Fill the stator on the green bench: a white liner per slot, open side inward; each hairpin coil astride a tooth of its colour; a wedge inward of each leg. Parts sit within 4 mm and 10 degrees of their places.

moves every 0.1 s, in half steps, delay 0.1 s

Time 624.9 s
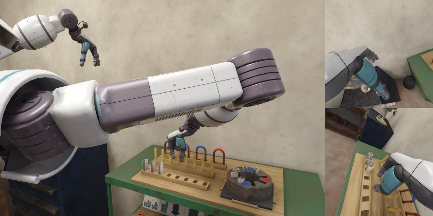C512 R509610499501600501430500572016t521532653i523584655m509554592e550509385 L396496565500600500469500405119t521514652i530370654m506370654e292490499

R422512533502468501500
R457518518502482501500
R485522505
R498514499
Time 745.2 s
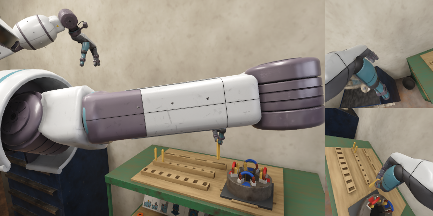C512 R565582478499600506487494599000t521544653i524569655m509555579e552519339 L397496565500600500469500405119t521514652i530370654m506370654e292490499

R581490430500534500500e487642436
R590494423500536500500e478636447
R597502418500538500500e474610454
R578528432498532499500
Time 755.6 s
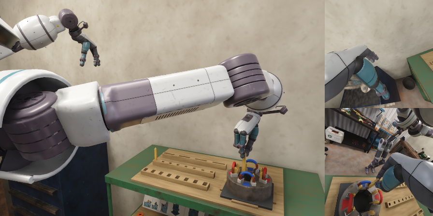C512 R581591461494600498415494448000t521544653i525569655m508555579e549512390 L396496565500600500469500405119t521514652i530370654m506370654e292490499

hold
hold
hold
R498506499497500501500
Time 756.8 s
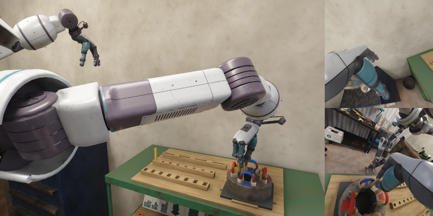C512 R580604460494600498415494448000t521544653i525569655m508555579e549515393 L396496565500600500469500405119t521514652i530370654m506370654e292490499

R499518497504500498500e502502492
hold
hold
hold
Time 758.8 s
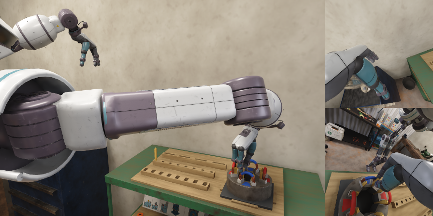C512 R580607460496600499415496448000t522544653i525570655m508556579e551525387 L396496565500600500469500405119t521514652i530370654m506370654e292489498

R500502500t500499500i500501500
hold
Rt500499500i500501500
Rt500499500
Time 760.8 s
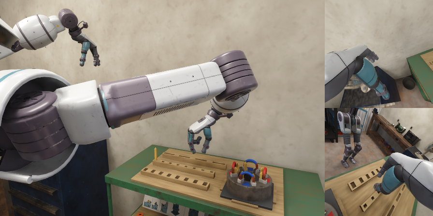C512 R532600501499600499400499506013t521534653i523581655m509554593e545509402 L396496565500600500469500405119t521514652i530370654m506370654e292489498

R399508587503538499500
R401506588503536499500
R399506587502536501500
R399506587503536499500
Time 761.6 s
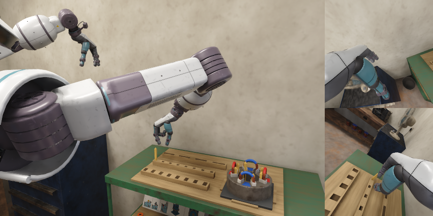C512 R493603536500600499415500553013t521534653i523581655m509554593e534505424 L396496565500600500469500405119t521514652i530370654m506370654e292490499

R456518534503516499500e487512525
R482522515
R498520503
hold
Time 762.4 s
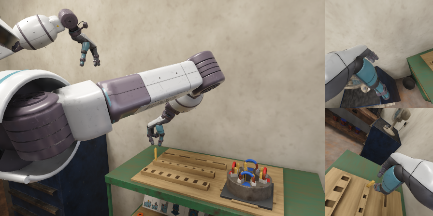C512 R488607540500600500419500559013t521535653i523581655m509554593e532508428 L396496565500600500469500405119t521514652i530370654m506370654e292490499

R500504500t500501500i500497500
R496520495t500505500i501494500
R493538491502500501500i501494500
R495540492t500504500i501494500
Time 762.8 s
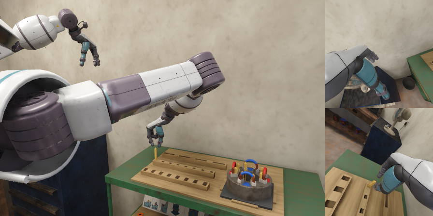C512 R487611539500600500419499559007t521538653i524576655m509554593e532510428 L396496565500600500469500405119t521514652i530370654m506370654e292490499

R498528496t500504500i501494500
R498514499t500504500i501494500
R500504500t500504500i501494500
Rt500504500i501494500
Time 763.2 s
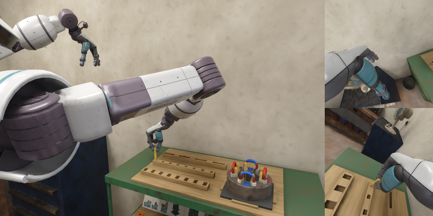C512 R486615539499600501419499559000t522542653i525570656m509554593e532512428 L396496565500600500469500405119t521514652i530370654m506370654e292490499

Rt500502500i500497499
Rt500505498i500494497m500500498
R500496500t501509497i501491496m500499496
R500476500
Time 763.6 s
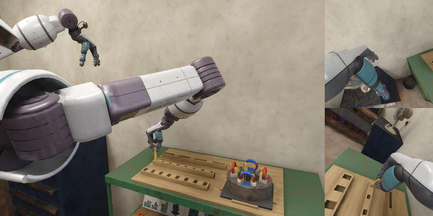C512 R486615539499600501419499559000t521543653i525569655m509554591e532512428 L396496565500600500469500405119t521514652i530370654m506370654e292490499

R503452499500502500500t501510497i501491497m500500496
R517434491500508500500m500500496
R536430479500518500500m500500496e512440456
R567444461501534498500t501509498m500500496e520432435
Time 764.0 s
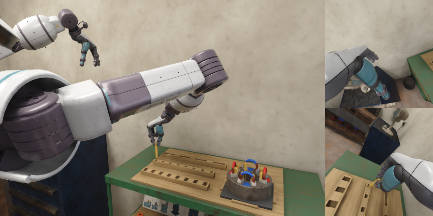C512 R490602537500600501423499564000t521543653i524569655m509554586e534503422 L396496566500600500469500405119t521514652i530370654m506370654e292490499

R594462447501546498500
R607476438500552500500m500500496
R611476438500554500500
R610474440501554498500m500501497e500424426 Le500500500
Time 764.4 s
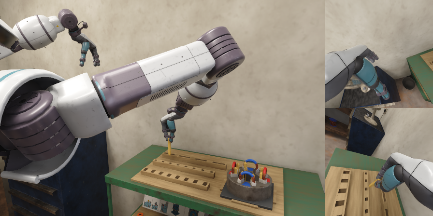C512 R512595525500600502452498588000t521543653i524569655m509554582e540490403 L397496565500600500469500405119t521514652i530370654m506370654e292490499

R607476441501554498500e485416442
R607474441501554498500e473410456
R607474441499554497500m500501498e461406472
R610476440499554497500e454410484
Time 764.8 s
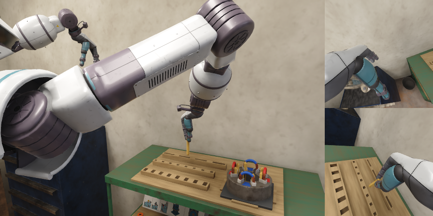C512 R536590512500600503491497600000t521543653i524569655m509555580e536473391 L396496565500600500469500405119t521514652i530370654m506370654e292489498

R612476441499554497500
R612476441499554497500
R611472443500554496500
R610474440500554496500
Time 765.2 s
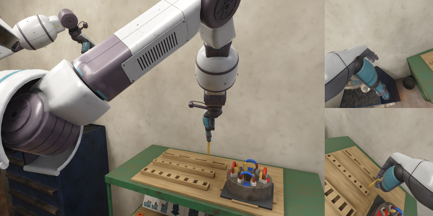C512 R560585498501600504531496595000t521543653i524569655m509556578e525457391 L397496565500600500469500405119t521514652i530370654m506370654e292490499

R604474443499550497500
R574482462499536497500
R542492481499520497500
R524498491499510497500e486494520
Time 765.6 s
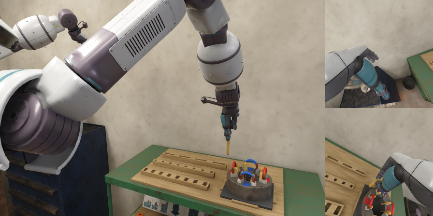C512 R576581489502600505556495583000t521543653i524569655m509556578e518450396 L396496565500600500469500405119t521514652i530370654m506370654e292490499

R521500492499510497500e491494511
R520498491499510497500e496498507
R521496489499512497500e497498505
R524498487498514499500e497500505
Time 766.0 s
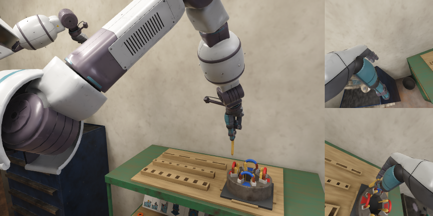C512 R580581488503600504561495579000t521543653i524569655m509556578e517450396 L396496565500600500469500405119t521514652i530370654m506370654e292489499

R526498488500512500500e498500503
R523498488500510500500e498500503
R522494490501510498500e495496504
R535496481501518498500e504502498
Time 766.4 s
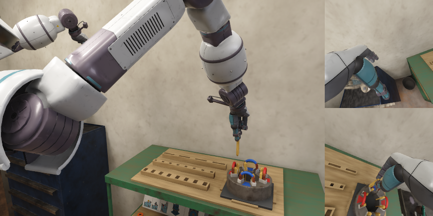C512 R585581485503600504567495574000t521543653i524569655m509556578e517450396 L397496565500600500469500405119t521514652i530370654m506370654e292490499

R569498462503534499500e534522462
R587512452502542501500e564546431
R569540462502532501500e572564434
R540552480501518498500e563568449
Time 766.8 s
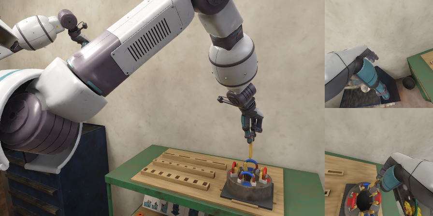C512 R599584477503600504583495555000t521543653i524569655m509556578e528459385 L396495565500600500469500405119t521514652i530370654m506370654e292489498

R516550493e550560460
R501528503e535544465
Rt502509497
hold
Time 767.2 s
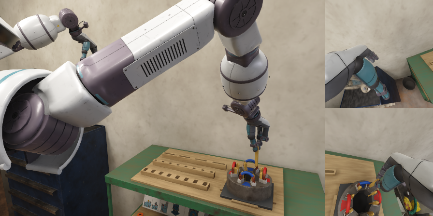C512 R602591476504600504585494552000t521543653i524569655m509556578e536468379 L397496566500600500469500405119t521514652i530370654m506370654e292490499

hold
R500502500502500501500
hold
hold
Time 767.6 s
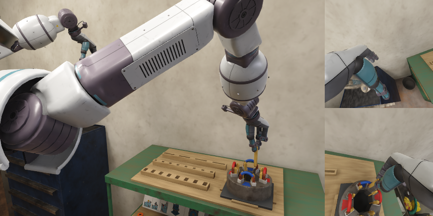C512 R601591476504600505585494552000t521543653i524569655m509556578e536468378 L397496565500600500469500405119t521514652i530370654m506370654e292490499

R502506504497500501500
R501512505
R500520504499500497500
R501526503503500495500e510518503
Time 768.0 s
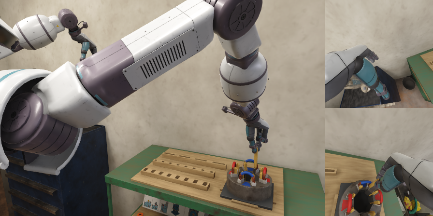C512 R601594477505600503585494552000t521543653i524569655m509556578e537470380 L396496565500600500469500405119t521514652i530370654m506370654e292489498

R502534501e511522504
R502538501499500502500e511524509
R503544502497500505500e508524526
R504546505496500507500e503520539
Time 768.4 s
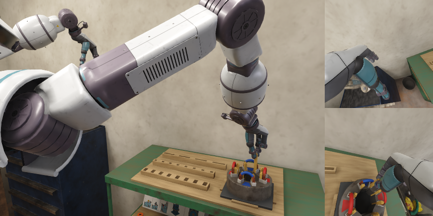C512 R602602477504600503585495552000t521543653i524569655m509556578e538474384 L397496565500600500469500405119t521514652i530370654m506370654e292490499

R501534505497500505500e503516527
R501518503496500502500e502510513
Re500502504
hold
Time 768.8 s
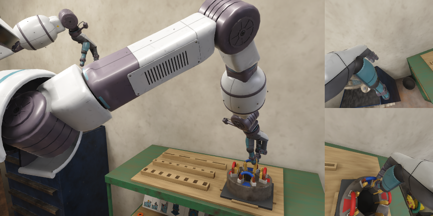C512 R602607478501600501585498552000t521543653i524569655m509556578e539477388 L396496566500600500469500405119t521514652i530370654m506370654e292490499

hold
hold
R500502500
Rt502507498i501493498
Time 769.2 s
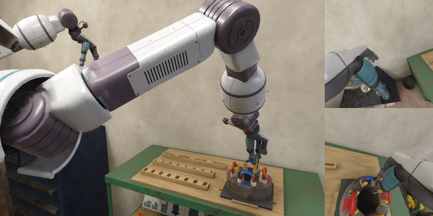C512 R602607477502600501585498552000t521543653i524569655m509556578e539477388 L396496565500600500469500405119t521514652i530370654m506370654e292490499

R500502500t500502499i500498499
R500504500t500499500i500501500
hold
Rt500499500i500501500
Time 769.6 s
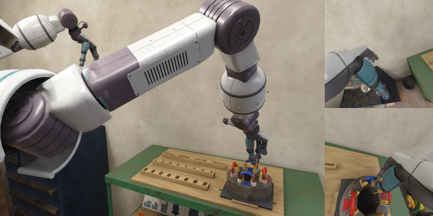C512 R602607477502600501585498552001t521542653i524570655m509556578e539477388 L396496565500600500469500405119t521514652i530370654m506370654e292490499

Rt500499500i500501500
Rt500497500i499503500
Rt500493500i499510500m500499503
Rt500490500i498515499m500500505
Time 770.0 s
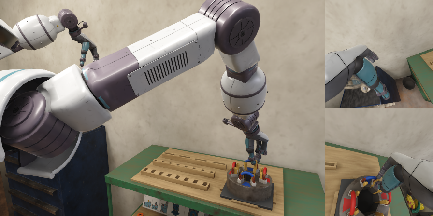C512 R602607477502600501585498552005t521539653i524573655m509555579e539477388 L396496565500600500469500405119t521514652i530370654m506370654e292490499

R500500500t500489500i498519498m500499510
R500494500t500489500i498512499
R500476500t500492500i499506500m500501505
R500456500i500501501m500500505
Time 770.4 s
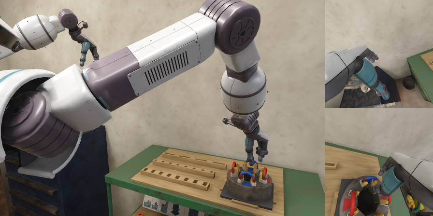C512 R602605477502600501585498552026t521526653i522591654m509555589e538476387 L397496565500600500469500405119t521514652i530370654m506370654e292490499

R500436496t500499500e480458486
R504426489m500500502e480456479
R513422475m500500501
R520426458499500502500
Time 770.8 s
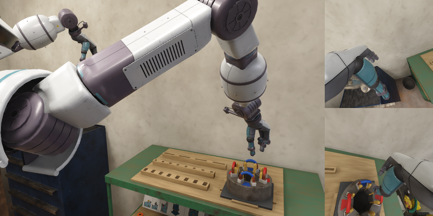C512 R604588474502600501585498552027t521525653i522591654m509554592e535467381 L396496566500600500469500405119t521514652i530370654m506370654e292490499

R525436450
R526446453498500503500
R519464465
R511476478
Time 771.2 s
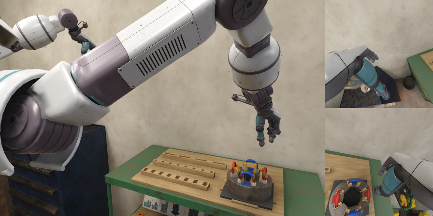C512 R608578465500600501585500553027t521525653i522591654m509554592e535465367 L397495565500600500469500405119t521514652i530370654m506370654e292490499

R505490491
hold
hold
hold
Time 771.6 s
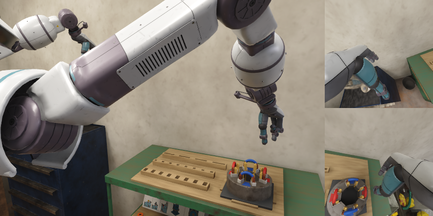C512 R609577464500600500585500553027t521525653i522591654m509554592e535465365 L396496566500600500469500405119t521514652i530370654m506370654e292490499

hold
hold
hold
hold
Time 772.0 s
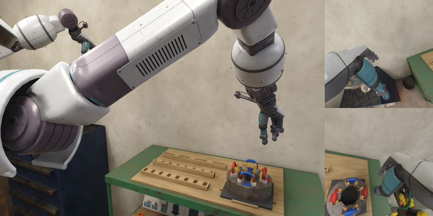C512 R609577464500600500585500553027t521525653i522591654m509554592e535465365 L397496565500600500469500405119t521514652i530370654m506370654e292490499

hold
hold
hold
hold
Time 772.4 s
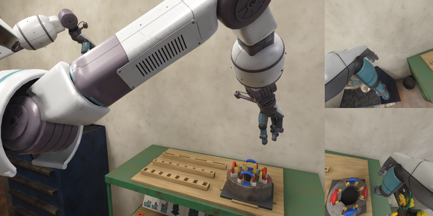C512 R609577464500600500585500553027t521525653i522591654m509554592e535465365 L396496565500600500469500405119t521514652i530370654m506370654e292490499

hold
hold
hold
hold
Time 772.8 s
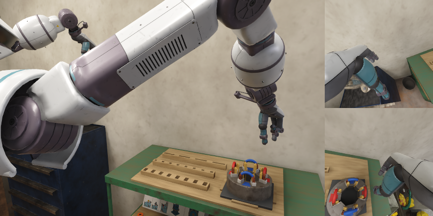C512 R609577464500600500585500553027t521525653i522591654m509554592e535465365 L396496565500600500469500405119t521514652i530370654m506370654e292490499

done
